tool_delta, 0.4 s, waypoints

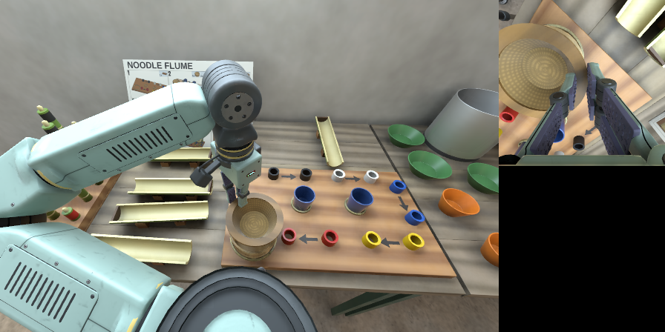R -23 382 251, 1 100 0, -63 0 78, 12. Base. Head -8 48. Camera 518, 0 74 67, 100 0 0

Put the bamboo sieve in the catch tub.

R500501502500501501489 B500500500
